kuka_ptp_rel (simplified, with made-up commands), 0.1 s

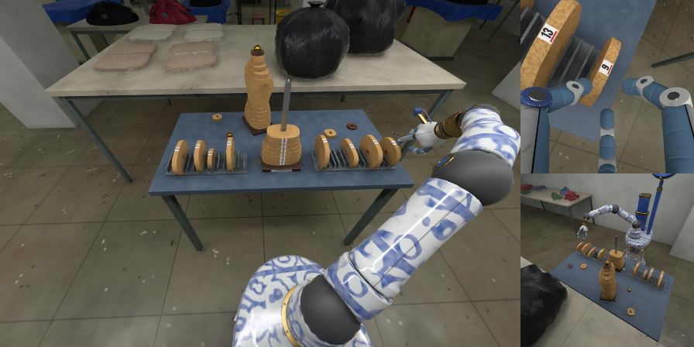R joints 64 47 18 57 16 53 33, 545 -503 146, 59 -7 -81, -8 -100 2, 39, tips 0 -28 147, 24 14 146, -24 14 147. Torso joints 342. Base. Head -7 49. Camera 17 141 644, 66 -8 -75, -12 -99 0

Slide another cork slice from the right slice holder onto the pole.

PTP_REL {A1 -0.03, A2 0.06, A3 -0.04, A4 -0.15, A5 -0.07, A6 0.22, A7 0.00}
GRIP(39.2)
